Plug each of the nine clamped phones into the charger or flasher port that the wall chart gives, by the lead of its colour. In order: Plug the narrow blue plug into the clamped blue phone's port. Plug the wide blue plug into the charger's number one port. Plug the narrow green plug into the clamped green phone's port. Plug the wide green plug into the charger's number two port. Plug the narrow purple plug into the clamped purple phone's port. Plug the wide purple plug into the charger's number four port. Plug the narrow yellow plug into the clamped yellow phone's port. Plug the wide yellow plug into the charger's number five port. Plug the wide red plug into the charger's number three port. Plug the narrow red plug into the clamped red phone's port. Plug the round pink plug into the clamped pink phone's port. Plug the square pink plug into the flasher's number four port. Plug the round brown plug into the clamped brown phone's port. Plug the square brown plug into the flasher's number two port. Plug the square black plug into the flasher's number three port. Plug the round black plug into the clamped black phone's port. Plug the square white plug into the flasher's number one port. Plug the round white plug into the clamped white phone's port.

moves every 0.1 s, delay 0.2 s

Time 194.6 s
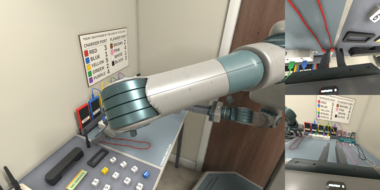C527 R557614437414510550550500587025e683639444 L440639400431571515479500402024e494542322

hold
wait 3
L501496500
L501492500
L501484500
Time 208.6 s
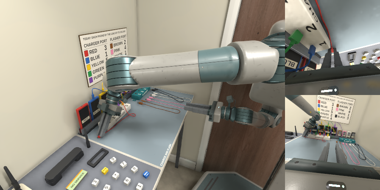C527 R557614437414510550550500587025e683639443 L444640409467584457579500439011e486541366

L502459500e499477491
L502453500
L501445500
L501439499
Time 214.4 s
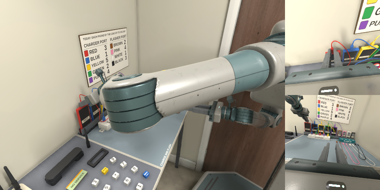C527 R557614437414510550550500587025e683639444 L423600421424553537544501590011e495538318

hold
L501499500500500500500
L501497500
L501496500
hold
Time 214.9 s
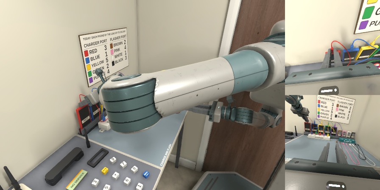C527 R557614437414510550550500587025e683639444 L423600421424554537544501590011e495538318

hold
L501496500500500501516
hold
hold
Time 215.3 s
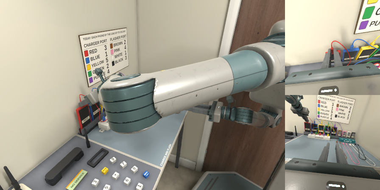C527 R557614437414510550550500587025e683639444 L423599421425555536544501590011e495538318

hold
L502499500
L505497499e500496499
L509493497500500499500
L519487497499504497500
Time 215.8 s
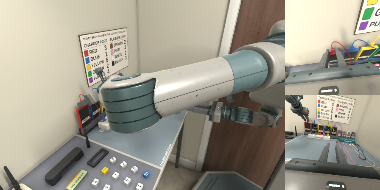C527 R557614437414510550550500587025e683639444 L423599421424554536544501590027e496538318

L529483498496509493500
L540482504492517488500
L546484512488524483500
L546490521484530480500
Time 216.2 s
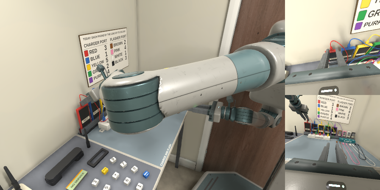C527 R557614437414510550550500587025e683639444 L429596420429558539548501588027e497536315

L543495528481534480500
L540500534478537480500
L539502537476539482500e478481556
L539502539474540484500e477478568
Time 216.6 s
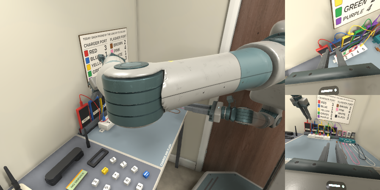C527 R557614437414510550550500587025e683639444 L442593426456578545573502568027e497531314

L539503538473540487500
L538503538473540491500
L537504539473540494500
L536504539474540498500
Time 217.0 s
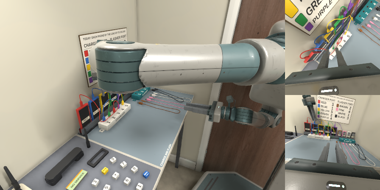C527 R557614437414510550550500587025e683639444 L454595438488594532595501531027e490525333

L536505540475539501500
L536505540477539504500
L536506541479539505500
L536506541482539507500
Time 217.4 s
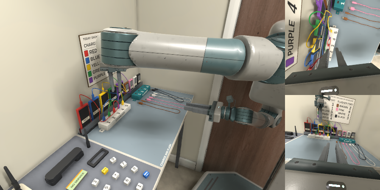C527 R557614437414510550550500587025e683639443 L464597451500600507599501487027e486521361

L536506541484539508500e517492574
L535506542486539509500e519494566
L536506542488539510500e521493561
L536506543491540510500
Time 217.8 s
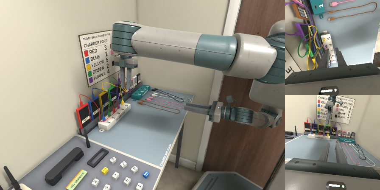C527 R557614437414510550550500587025e683639443 L475599464492599488584500446027e489519386

L537507543493540510500
L537507543495540509500
L538507543496539508500
L538507544498539507500
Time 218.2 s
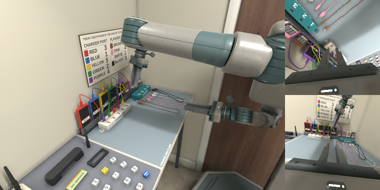C527 R557614437414510550550500587025e683639443 L486601478475596485553500415027e495517404

L539507544499539506500
L539509544500540505500
L539512543500539505500
L538521541501538504500
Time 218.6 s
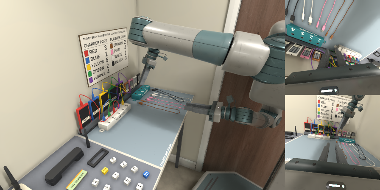C527 R557614437414510550550500587025e683639443 L497604492463593495513500401027e501517416

L536531539501536503500
L530542532501530502500
L523548525501523501500
L515544515501514501500
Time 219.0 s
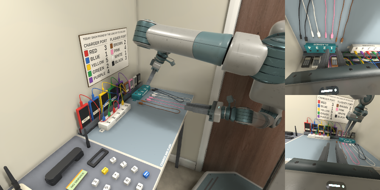C527 R557614437414510550550500587025e683639443 L509611506461591512471500404027e505520423

L508534507
L504519502
L503509500501501500500
hold
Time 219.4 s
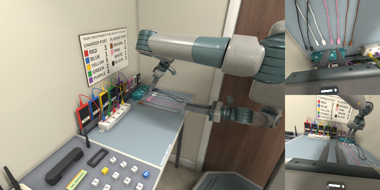C527 R557614437414510550550500587025e683639443 L513625511462591518456500410027e507529427

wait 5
L500499499
hold
hold
hold
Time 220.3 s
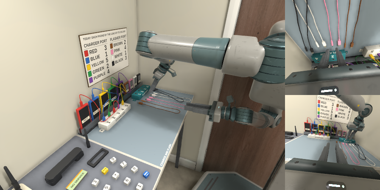C527 R557614437414510550550500587025e683639443 L513626511462591519456500410027e507531427

L501502500501500503494
L500505500503500507500e506501508
L500511500506501514500e508505512
L499515500509501520500
L499517500511501522500
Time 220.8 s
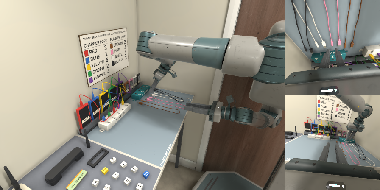C527 R557614437414510550550500587025e683639443 L513628511459589520456500410021e508531428

L500517501511501520500
L500516501509501515500
L501515501
L501514500503500505500
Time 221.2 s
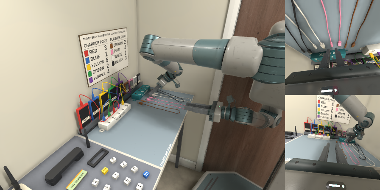C527 R557614437414510550550500587025e683639443 L513633511441575529455500411021e511535433

L501512500
L501511499500500501500
L501507500
hold
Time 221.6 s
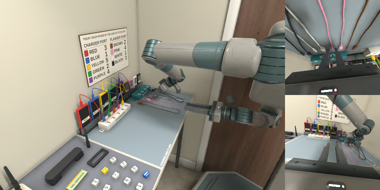C527 R557614437414510550550500587025e683639443 L513638511436570532455500411021e514541435

hold
hold
hold
L500499499500500500479
hold
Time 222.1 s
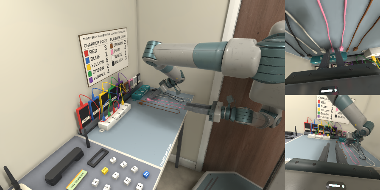C527 R557614437414510550550500587025e683639443 L513639512436570532455500411021e514542435

hold
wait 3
L501497499
L501493499
L501485499
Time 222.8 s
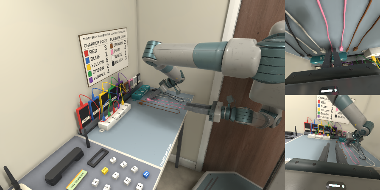C527 R557614437414510550550500587025e683639443 L513639511436570532455500411008e514542435

L501475500
L500465500
L501457500
L501450499
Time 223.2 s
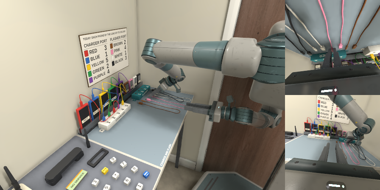C527 R557614437414510550550500587025e683639443 L513635511436570532455500411008e514540435

L501444499
L500437500500498499500
L498432500499496498500
L496432502498491495500
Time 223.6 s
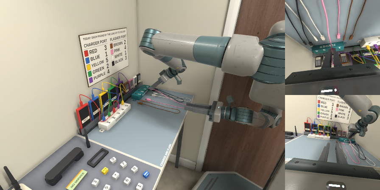C527 R557614437414510550550500587025e683639443 L513619511436570532455500411008e512529433

L491437503496485492500
L487449504495478487500
L484464505495471482500
L481478505496467479500
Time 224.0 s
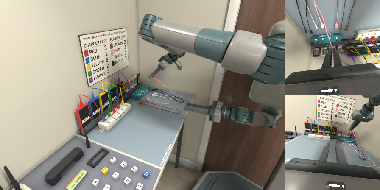C527 R557614437414510550550500587025e683639443 L511599512438575524464500407008e511515430

L480489506498464477500
L480497506500464477500
L481500505503463477500
L481501505505463477500
